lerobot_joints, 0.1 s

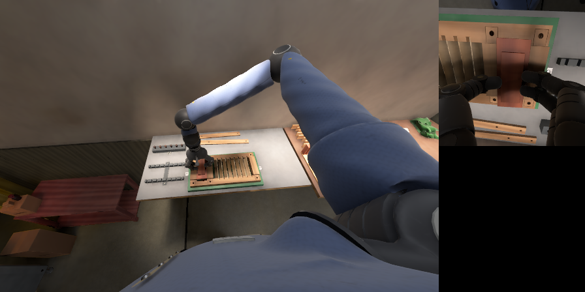R joints 90 20 -116 112 -70 -9 101, 605 -38 78, -2 -7 -100, 18 98 -8, 33, tips 0 -29 159, 15 26 160, -15 26 160. Torso joints 927. Base. Head -15 50. Camera 132 -25 837, 61 -16 -77, -26 -97 0
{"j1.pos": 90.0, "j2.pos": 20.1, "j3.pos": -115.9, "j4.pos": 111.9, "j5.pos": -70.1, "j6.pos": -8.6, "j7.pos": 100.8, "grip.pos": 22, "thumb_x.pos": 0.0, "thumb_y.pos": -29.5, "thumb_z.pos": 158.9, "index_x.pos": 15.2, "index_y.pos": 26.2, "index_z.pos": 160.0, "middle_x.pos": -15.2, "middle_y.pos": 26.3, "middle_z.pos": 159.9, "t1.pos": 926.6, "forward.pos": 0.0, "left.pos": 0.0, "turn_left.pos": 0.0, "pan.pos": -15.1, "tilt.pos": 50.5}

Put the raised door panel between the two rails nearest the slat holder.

{"j1.pos": 89.9, "j2.pos": 19.4, "j3.pos": -116.1, "j4.pos": 111.5, "j5.pos": -70.8, "j6.pos": -8.2, "j7.pos": 101.2, "grip.pos": 12, "thumb_x.pos": 0.0, "thumb_y.pos": -19.4, "thumb_z.pos": 154.3, "index_x.pos": 15.2, "index_y.pos": 17.7, "index_z.pos": 156.7, "middle_x.pos": -15.2, "middle_y.pos": 17.8, "middle_z.pos": 156.6, "t1.pos": 926.6, "forward.pos": 0.0, "left.pos": 0.0, "turn_left.pos": 0.0, "pan.pos": -15.1, "tilt.pos": 50.5}
